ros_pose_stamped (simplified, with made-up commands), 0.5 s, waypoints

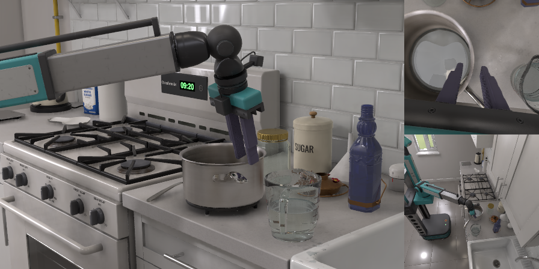R 700 -455 138, 30 8 -95, -6 -99 -10, 34. Camera -247 -1469 497, 61 76 -22, 77 -63 -2
pose: {position: {x: 0.7004, y: -0.4545, z: 0.1383}, orientation: {x: -0.987, y: 0.037, z: -0.149, w: 0.047}}
gripper: {position: 0.0344}

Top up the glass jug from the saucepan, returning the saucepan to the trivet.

pose: {position: {x: 0.7248, y: -0.4485, z: 0.0658}, orientation: {x: -0.987, y: 0.037, z: -0.150, w: 0.047}}
